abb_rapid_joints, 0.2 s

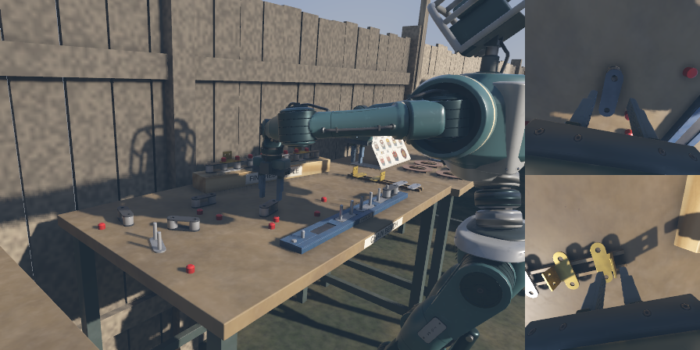R joints 89 47 -100 58 -85 80 -79, 568 -412 78, 0 -1 -100, 100 -1 0, 25. L joints 83 39 -93 81 -94 81 -36, 531 218 60, -1 -1 -100, -98 -19 1, 50. Torso joints 421. Base. Camera -195 1091 417, 64 -73 -25, -75 -66 3
T_ROB_R: MoveAbsJ [88.5,47.4,-100.1,58.0,-85.2,80.3,-79.1], vmax, fine, tool0;
T_ROB_R: g_MoveTo 24.6;
T_ROB_L: MoveAbsJ [83.0,38.7,-93.5,81.3,-93.7,81.5,-36.1], vmax, fine, tool0;
T_ROB_L: g_MoveTo 49.7;
Set_torso [420.9];
Set_base [0.0,0.0,0.0];

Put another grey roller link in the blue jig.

T_ROB_L: MoveAbsJ [81.5,38.4,-93.9,80.3,-94.8,79.5,-36.0], vmax, fine, tool0;
Set_base [-0.2,-0.1,0.0];
